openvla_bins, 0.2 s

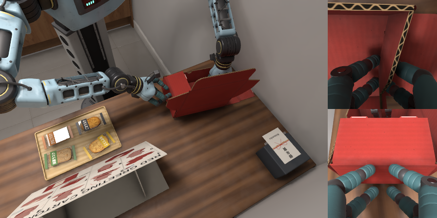R 1 -59 827, 67 15 72, 32 83 -46, 17, tips 18 -17 131, 19 16 131, -19 14 131, -19 -13 131. L 228 -90 922, 1 59 81, 95 -26 18, 0, tips 18 5 129, 19 -9 132, -19 -10 131, -19 5 129. Base. Camera 774, 3 -50 -87

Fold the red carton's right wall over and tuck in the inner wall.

130 128 129 128 128 128 20 129 129 128 128 127 128 128 128 128 128 128 128 130 129 129 128 128 128 0 128 128 128 128 128 128 128 128 128 128 128 128 128 128 129
